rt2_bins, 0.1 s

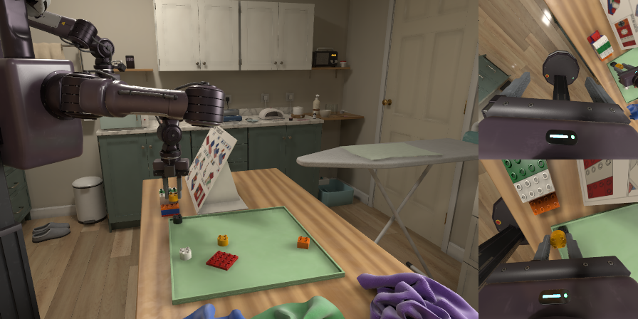R 327 -261 99, 0 0 -100, 53 -85 0, 30. L 370 66 370, 0 0 -100, 0 -100 0, 110. Base. Camera -440 -956 497, 84 48 -27, 49 -87 -1

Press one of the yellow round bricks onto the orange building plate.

0 136 140 127 128 128 135 205 128 128 128 128 128 128 0 128 128 128
